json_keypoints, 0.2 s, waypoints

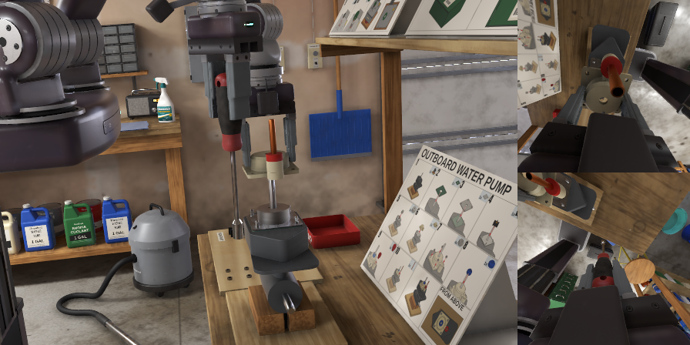R 331 -306 432, -2 0 -100, 58 -82 -1, 32. L 409 -96 318, 1 -1 -100, -100 0 -1, 66. Base. Camera 267 -1110 533, 12 97 -23, 99 -14 -7
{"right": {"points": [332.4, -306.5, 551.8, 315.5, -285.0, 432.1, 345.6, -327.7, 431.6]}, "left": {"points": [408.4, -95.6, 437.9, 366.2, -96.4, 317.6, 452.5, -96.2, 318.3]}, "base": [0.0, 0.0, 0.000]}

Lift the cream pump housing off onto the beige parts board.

{"right": {"points": [331.9, -306.0, 552.3, 317.9, -288.5, 432.5, 342.5, -323.4, 432.1]}, "left": {"points": [394.0, 17.0, 438.0, 356.6, 16.3, 317.7, 432.8, 17.3, 318.2]}, "base": [0.2, -0.1, 0.000]}
